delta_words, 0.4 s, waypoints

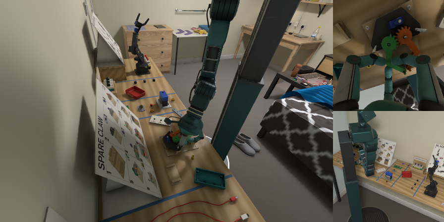R 111 522 423, -2 100 6, 55 -4 84, 14, tips 0 -15 136, 14 8 137, -13 8 136. Base. Camera 565, 3 64 77, 100 -5 0

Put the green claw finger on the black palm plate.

R down 6 tipaway 0 close 14t500503499i491495494m508498495 B500500500
